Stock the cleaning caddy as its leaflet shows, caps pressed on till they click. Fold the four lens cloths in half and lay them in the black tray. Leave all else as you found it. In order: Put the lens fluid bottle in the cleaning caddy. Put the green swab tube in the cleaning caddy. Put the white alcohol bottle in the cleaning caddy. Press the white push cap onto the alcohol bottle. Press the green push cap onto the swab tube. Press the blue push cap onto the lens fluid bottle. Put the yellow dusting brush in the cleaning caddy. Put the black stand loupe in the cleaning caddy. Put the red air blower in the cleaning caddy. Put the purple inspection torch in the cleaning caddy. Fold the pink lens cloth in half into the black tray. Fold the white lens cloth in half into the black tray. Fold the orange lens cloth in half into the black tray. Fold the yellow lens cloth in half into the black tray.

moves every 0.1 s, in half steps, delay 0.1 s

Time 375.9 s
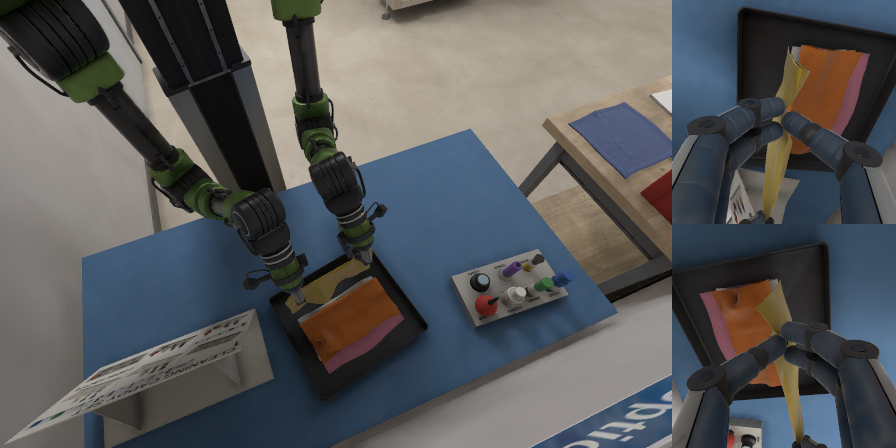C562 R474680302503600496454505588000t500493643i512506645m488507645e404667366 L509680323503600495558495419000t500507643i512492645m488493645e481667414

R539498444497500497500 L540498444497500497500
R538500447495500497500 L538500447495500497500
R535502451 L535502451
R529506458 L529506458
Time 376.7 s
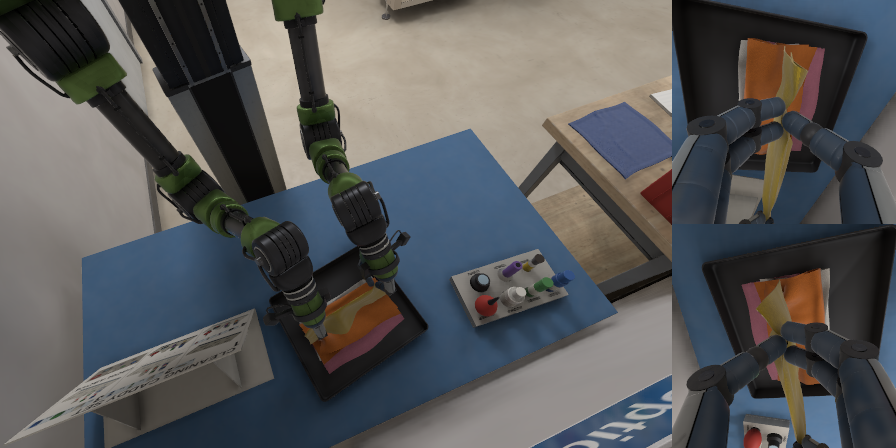C562 R485682286505600492454509588000t500493643i512506645m488507645e413662357 L520682308505600492559491420000t500507643i512492645m488493645e485663403

R514516477 L514518477
R511516480496500499500 L513516479497500497500
R510514484 L510514484
R504508491 L506508491
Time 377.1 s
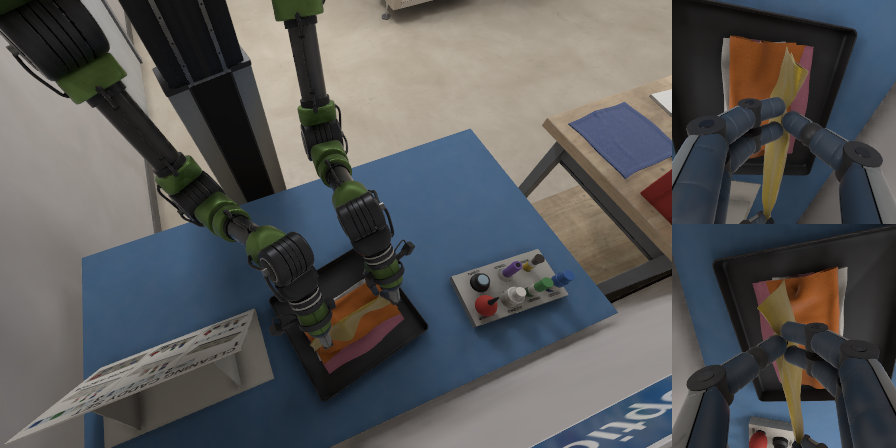C562 R487685282506599490453511588000t500493643i512506645m488507645e414661356 L522685303506599490558488419000t500507643i512492645m488493645e486662401

R501502496499500498500
hold
hold
hold
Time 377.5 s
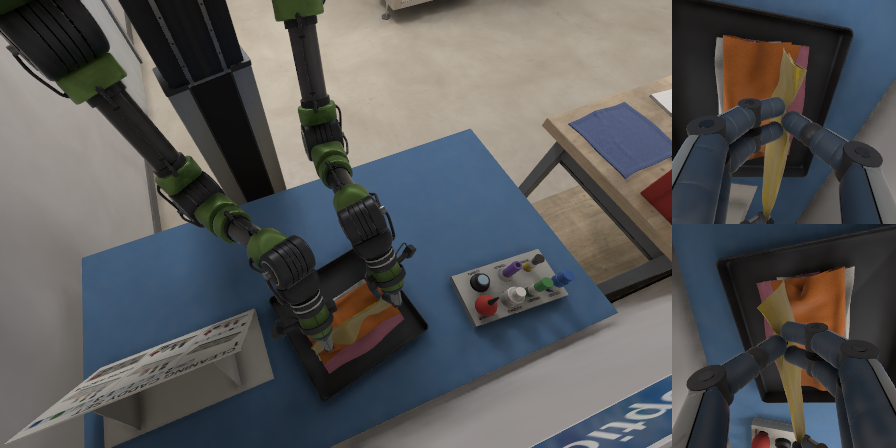C562 R487686281507599490453512588000t500493643i512506645m488507645e414661356 L523686303507599490558488420000t500507643i512492645m488493645e486662401

hold
hold
hold
hold
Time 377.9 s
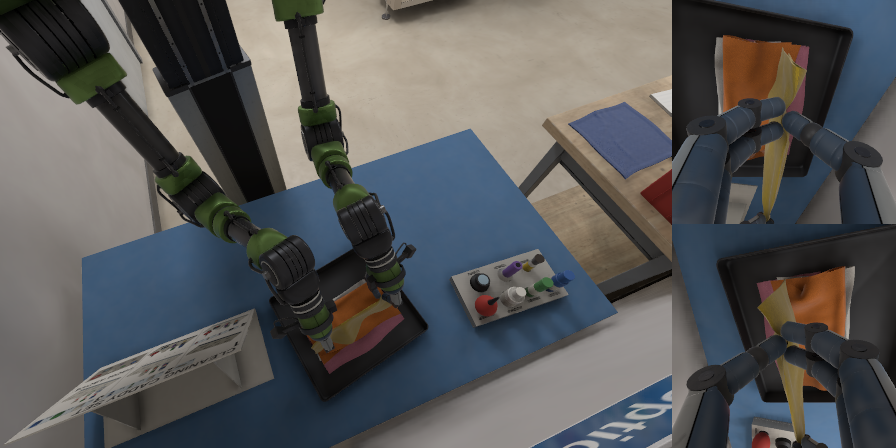C562 R487686281507599490453512588000t500493643i512506645m488507645e414661356 L523686303507599490558488420000t500507643i512492645m488493645e486662401

hold
hold
hold
hold
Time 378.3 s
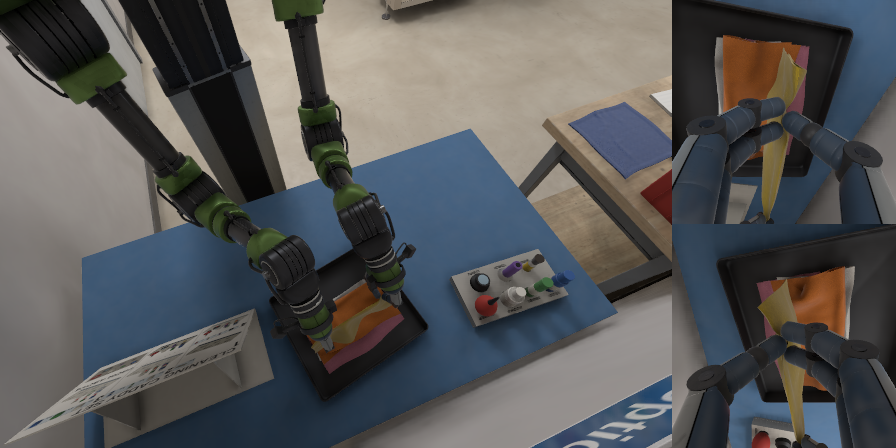C562 R487686281507599490453512588000t500493643i512506645m488507645e414661356 L523686303507599490558488420000t500507643i512492645m488493645e486662401

hold
hold
hold
R500500502
R501504504 L499502504
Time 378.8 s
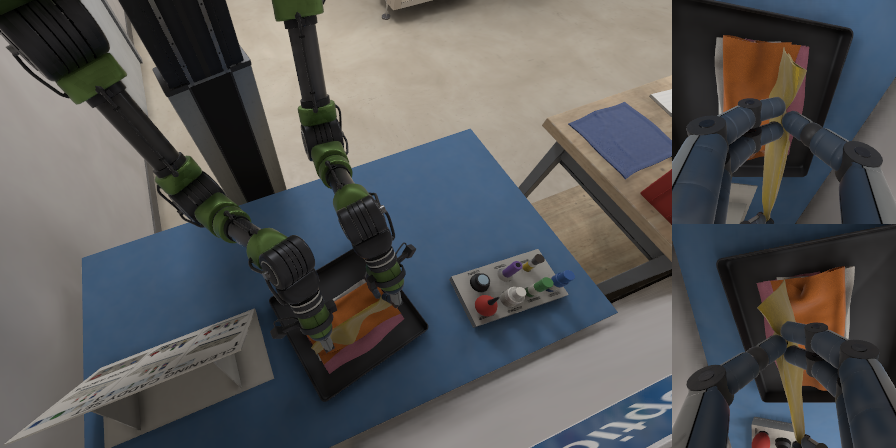C562 R487686281507599490453512588000t500493643i512506645m488507645e414661356 L523686303507599490558488420000t500507643i512492645m488493645e486662401

R501508506500502500500 L499506506
R500512508 L498512508
R498514508 L496514507
R496516509 L496516509
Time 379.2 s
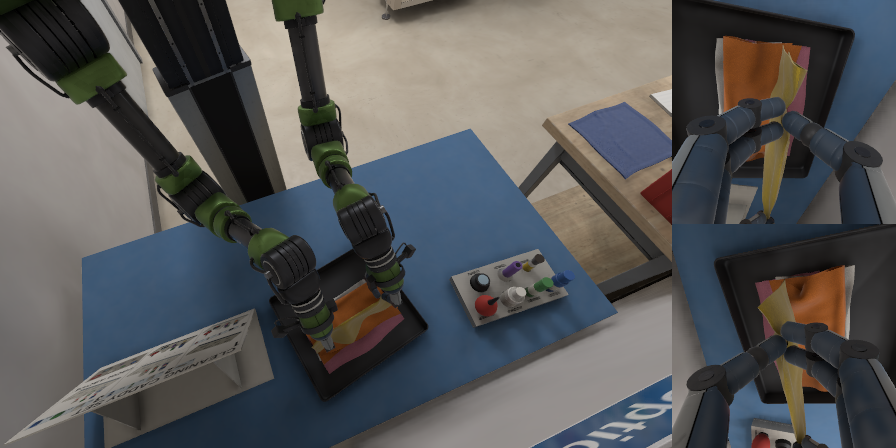C562 R488687282507599490454512588000t500493643i512506645m488507645e413661357 L523687304507599490558488420000t500507643i512492645m488493645e486663402

R493516511 L493516511
R491516512 L493516513498500500500
R491514512498500500500 L491514512
R493516511496500499500 L493516511496500499500
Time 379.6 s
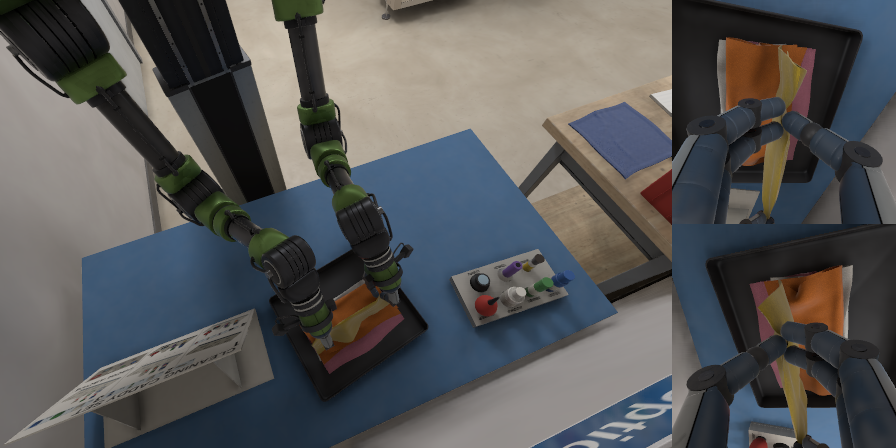C562 R487690283507599490454512588000t500493643i512506645m488507645e411663359 L522690305507599489558487420000t500507643i512492645m488493645e485664405

R494518509494500499500 L494518509494500499500
R497518505495500497500 L497520505495500497500
R497518503493500496500 L497520503493500496500
R499520504493500494500 L497520503493500496500
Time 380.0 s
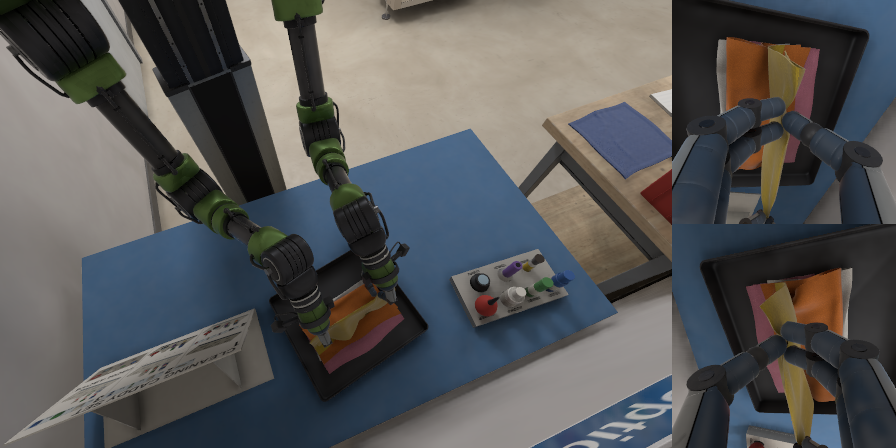C562 R486693284507599487454515588000t500493643i512506645m488507645e410664360 L521693306508599487558485420000t500507643i512492645m488493645e484665407

R497520505493500496500 L497518505493500496500
R496518507493500494500 L496518507493500494500
R494518509491500494500 L496518509491500494500
R491520512491500494500 L493518513491500494500
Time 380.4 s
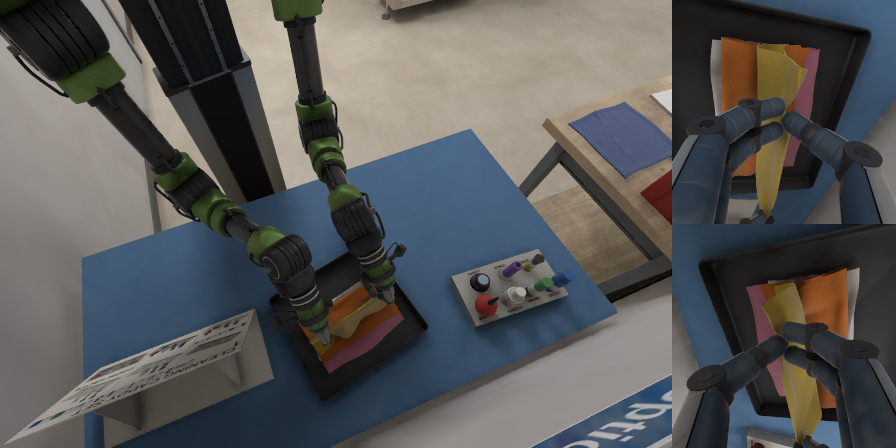C562 R486697285511598483455520587000t500493643i512506645m488507645e406666364 L521697307511598483558480421000t500507643i512492645m488493645e483667412

R490518514489500495500 L490518516489500493500
R487520518489500495500 L487520518489500493500
R487520521489500493500 L487522519491500494500
R487522521491500494500 L487522519491500496500
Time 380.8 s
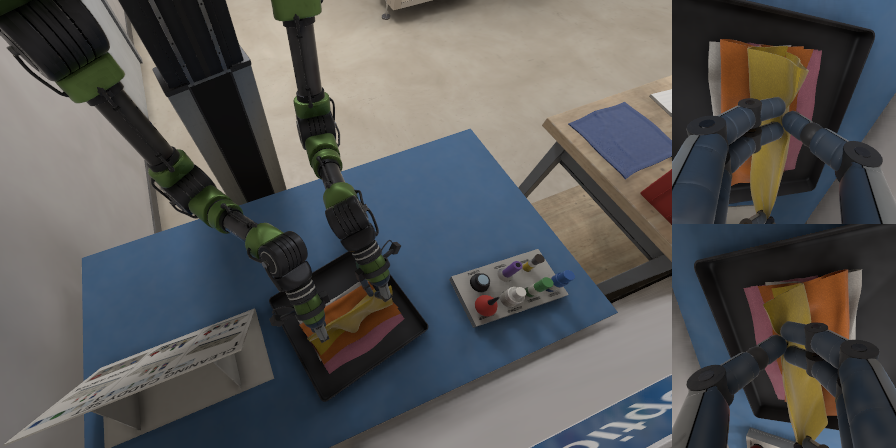C562 R484701287514596477456527585000t500493643i512506645m488507645e401668368 L519700309514596477557473422000t500507643i512492645m488493645e481669419

R488520522493500494500 L487520519493500496500
R490516516495500497500 L489516518493500496500
R490514514 L492512515
L496508509
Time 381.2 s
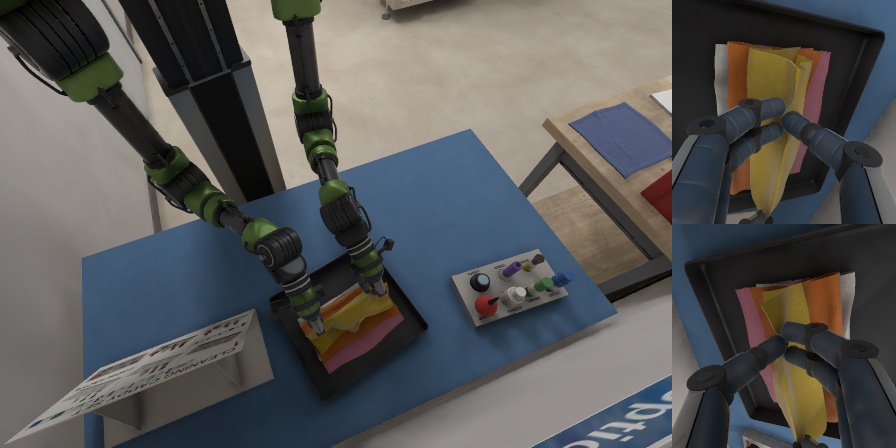C562 R483704290516595473456531584000t500493643i512506645m488507645e398669372 L518703311516595473556469423000t500507643i512492645m488493645e479670423

R497504505498500500500 L497504505
hold
hold
hold
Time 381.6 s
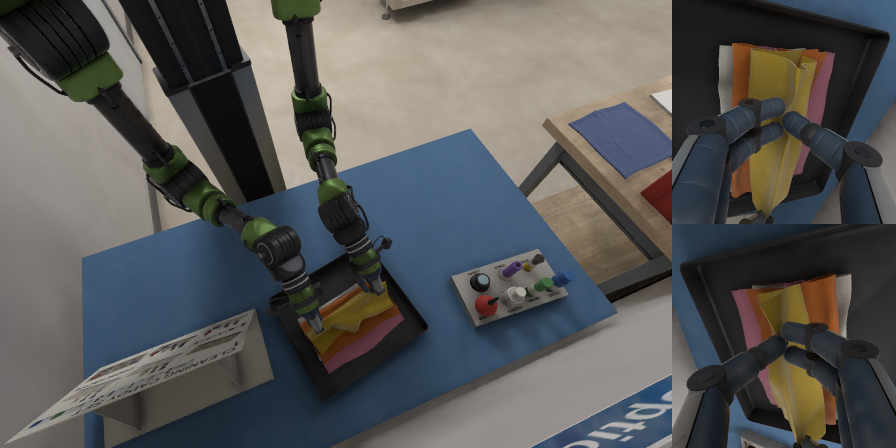C562 R482705291517595472457532584000t500493643i512506645m488507645e396670373 L517705312517595472556468424000t500507643i512492645m488493645e479670425

L500498502
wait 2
R500494502 L500494502
R498488501500498498500 L500488502
R498480501 L500482502
R497478503 L499478504
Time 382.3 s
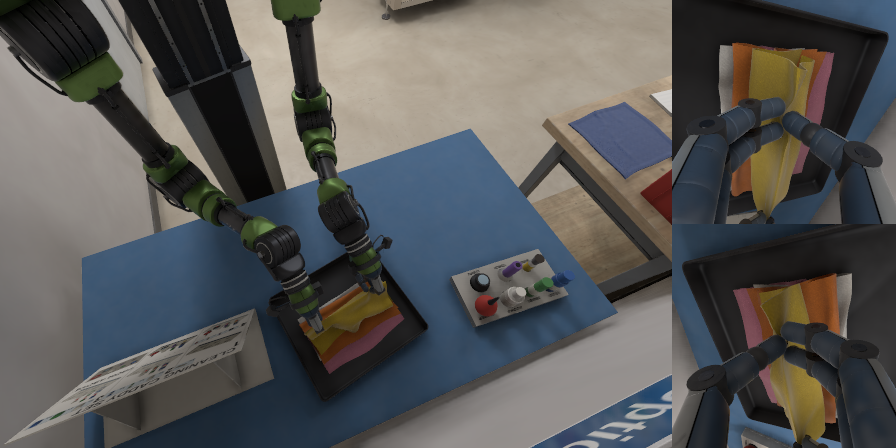C562 R482703291518594472456533584000t500493643i512506645m488507645e396670373 L517703312517595472556468424000t500507643i512492645m488493645e479670425

R497476503 L499476504
R497476503 L497476505
R497478505 L497478505
R497480505 L496478507
